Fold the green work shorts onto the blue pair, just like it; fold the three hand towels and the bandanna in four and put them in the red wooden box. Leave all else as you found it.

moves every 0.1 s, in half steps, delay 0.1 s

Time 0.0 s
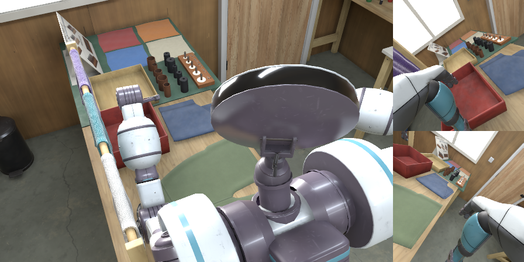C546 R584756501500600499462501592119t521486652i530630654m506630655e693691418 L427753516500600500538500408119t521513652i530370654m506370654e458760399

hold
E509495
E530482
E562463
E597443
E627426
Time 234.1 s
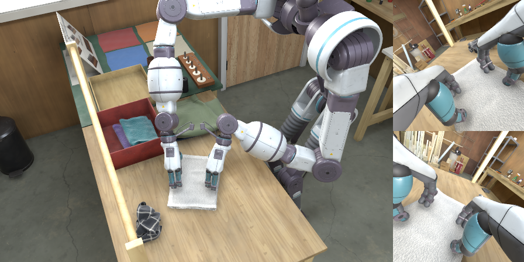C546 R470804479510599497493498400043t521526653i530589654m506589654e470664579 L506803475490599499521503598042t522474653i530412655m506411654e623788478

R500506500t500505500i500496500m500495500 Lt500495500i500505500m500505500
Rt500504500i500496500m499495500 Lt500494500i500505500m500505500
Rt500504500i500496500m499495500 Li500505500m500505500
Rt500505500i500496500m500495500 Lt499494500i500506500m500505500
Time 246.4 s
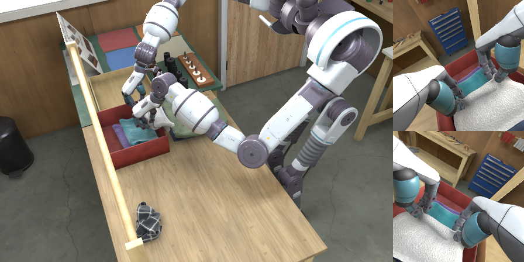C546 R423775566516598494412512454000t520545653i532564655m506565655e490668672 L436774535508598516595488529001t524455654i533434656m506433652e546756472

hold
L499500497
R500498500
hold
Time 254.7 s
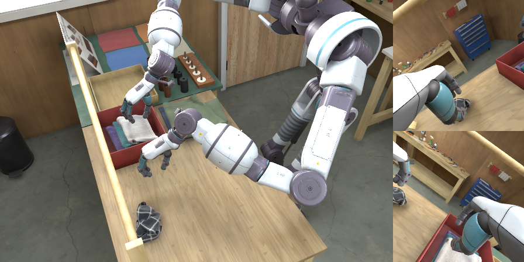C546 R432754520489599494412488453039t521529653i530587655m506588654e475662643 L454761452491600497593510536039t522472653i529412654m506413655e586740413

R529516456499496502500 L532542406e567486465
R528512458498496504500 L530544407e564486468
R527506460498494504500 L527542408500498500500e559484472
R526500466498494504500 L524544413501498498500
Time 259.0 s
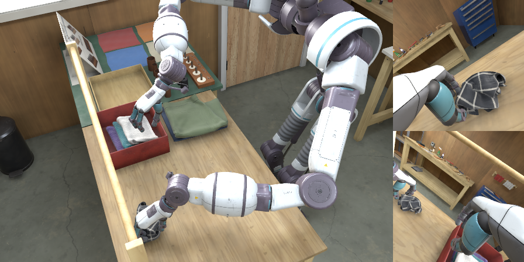C546 R442752507486599491417483447039t521529653i530587655m506588654e473663636 L448798412500600500592500538046t521475653i530409654m506409655e587742414

hold
hold
hold
Lt500496500i500503500m500504500
Lt500495500i500504500m500506500
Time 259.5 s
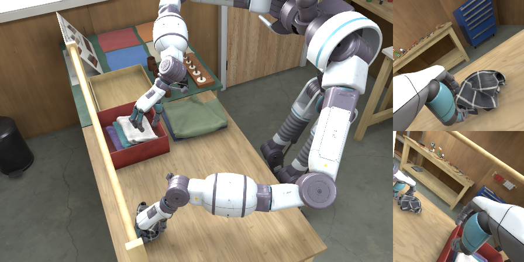C546 R442752507486599491417483447039t521529653i530587655m506588654e473663636 L448799412500600500592500538046t521475653i530409654m506409655e587742414

Lt500495500i500504500
Lt500496500i500504500m500506500
Lt500497500i500504500m500506500
Lt500497500i500504500m500506500
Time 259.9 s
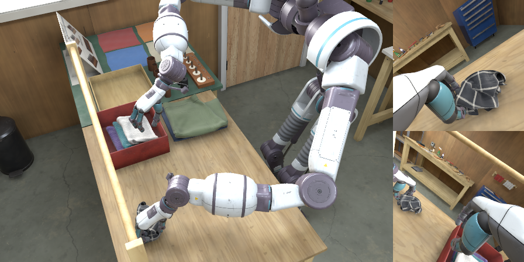C546 R442752507486599491417483447039t521529653i530587655m506588654e473663636 L448799412500600500592500538032t522469653i529415654m506418655e587742414

Lt500497500i500504500m500506500
Lt500496500i500504500m500506500
Lt500496500i500505500m500506500
Lt500496500i500505500m500506499
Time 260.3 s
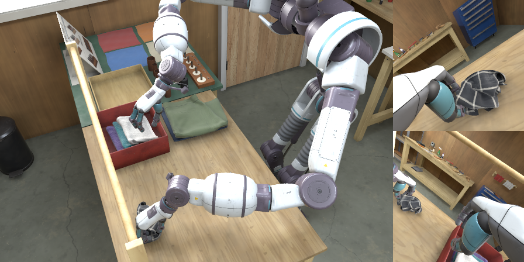C546 R442752507486599491417483447039t521529653i530587655m506588654e473663636 L448799412500600500592500538022t522465653i529420655m506425655e587742414

Lt500496500i500505500m500506499
Lt499496500i500505500m500505500
Lt499496500i500505500m500504500
Lt500496500i500505500m500505500
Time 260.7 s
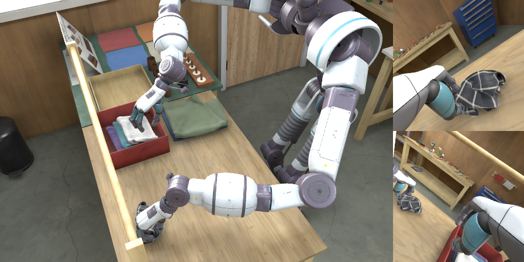C546 R442752507486599491417483447039t521529653i530587655m506588654e473663636 L448799412500600500592500538010t521460653i529427655m506432654e587742414

Lt500495500i500505500m500505500
Lt500495500i500505500m500505500
Lt500495500i500506500m500505500
Lt500495500i500506500m500503500
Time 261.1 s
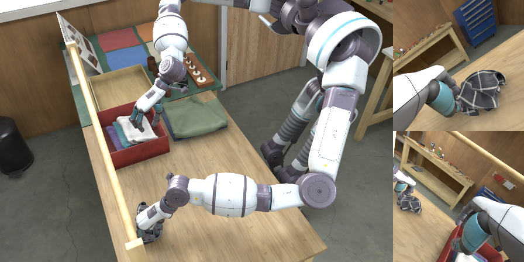C546 R442752507486599491417483447039t521529653i530587655m506588654e473663636 L448799412500600500592500538000t521454653i529433655m506438655e587742414

Lt500495500i500506499
Lt500494500i500506499
Lt500496499i500504499
Lt501488496i500510497m501504498
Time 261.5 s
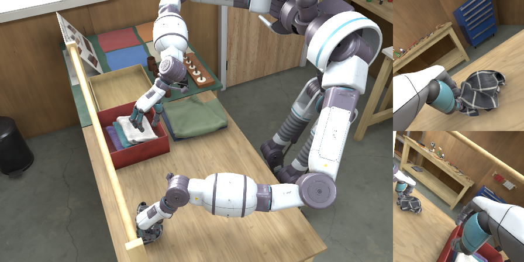C546 R442752507486599491417483447039t521529653i530587655m506588654e473663636 L448799412500600500592500538000t522453654i530435656m505439655e587742414

Lt502478492i499517494m501507497
Lt503470488i499521491m501509495
hold
hold
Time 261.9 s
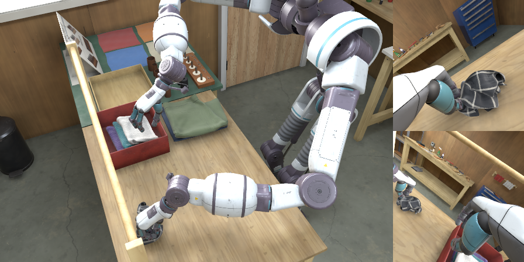C546 R442752507486599491417483447039t521529653i530587655m506588654e473663636 L448799412500600500592500538000t521453654i526436655m506441654e587742414

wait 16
L500482500
L502462501499500502500
L504436502499500506500
L507426504499500506500
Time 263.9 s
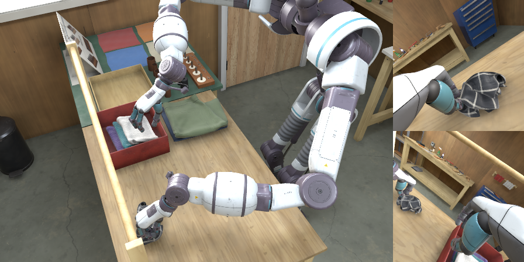C546 R442752507486599491417483447039t521529653i530587655m506588654e473663636 L448794412499600499592501538000t521453654i525436655m506441654e588740412

L509416505498500508500
L512416508496500512500e522476475
L515420510495500513500
L520420510495500513500
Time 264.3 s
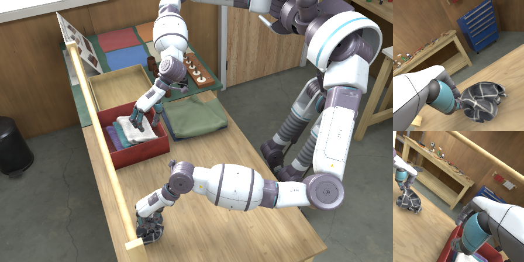C546 R442752507486599491417483447039t521529653i530587655m506588654e473663636 L450778414492600497592509538000t521453654i525436655m506441654e593736408

L521420511494502512500
L522420514494500515500
L523422516494500515500
L525424517494500515500
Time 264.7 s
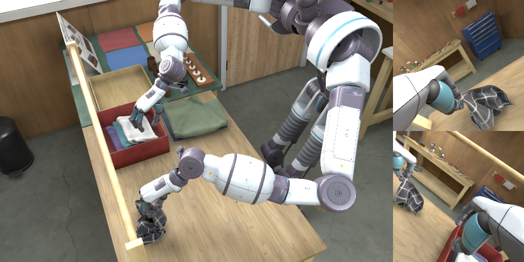C546 R442752507486599491417483447039t521529653i530587655m506588654e473663636 L454761416482598493590520538000t521453654i525436655m506441654e599733404

L525422517495500513500e526478480
L525424517495500513500
L526422515495500513500
L527424518494500512500
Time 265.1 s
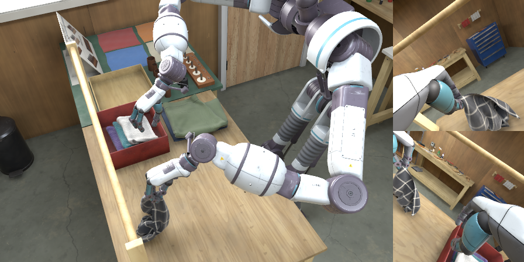C546 R442752507486599491417483447039t521529653i530587655m506588654e473663636 L458747419473596489588529537000t521453654i525436655m506442654e603730401

L527424518494500512500
L526424520495500513500
L526424520495500513500
L526424520495500513500e512478486
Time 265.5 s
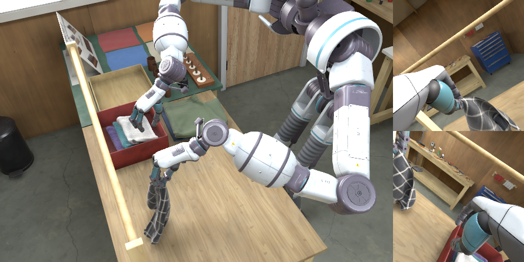C546 R442752507486599491417483447039t521529653i530587655m506588654e473663636 L463730424463592485585540535000t521453654i525436655m506442654e608727399

L525422517495500513500
L523422516495500513500
L520422517494502512500
L519422516494500512500
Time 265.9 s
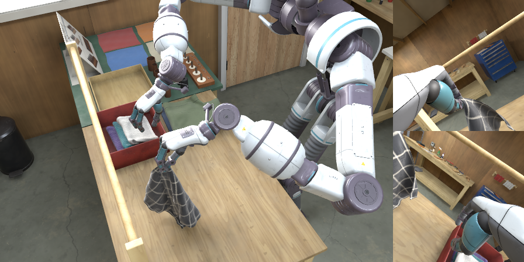C546 R442752507486599491417483447039t521529653i530587655m506588654e473663636 L468714427454587482580549534000t521453654i525436655m506442654e609723396

L515428514496500512500
L511434513497500510500e495482493
L510448507496500507500
L506462505496500507500
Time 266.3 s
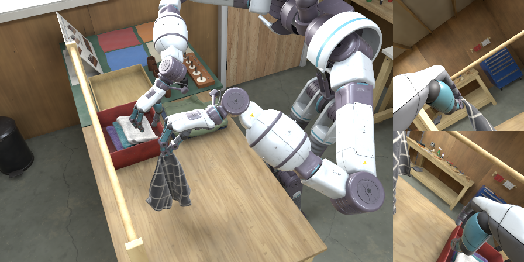C546 R442752507486599491417483447039t521529653i530587655m506588654e473663636 L471699430448583479576556532000t521453654i525436655m506442654e608719395

R500502500 L503484504
hold
hold
L500500500
